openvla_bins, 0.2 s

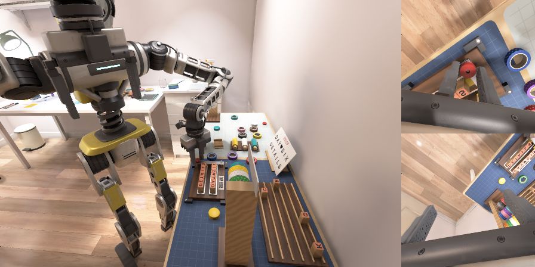R -179 -62 353, 5 86 51, 70 -39 59, 110. L -13 104 750, 6 86 51, 80 -34 49, 29. Base. Camera 526, -5 -86 -51

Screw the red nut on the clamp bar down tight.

128 128 128 128 128 128 255 128 128 128 123 60 88 68 128 128 128
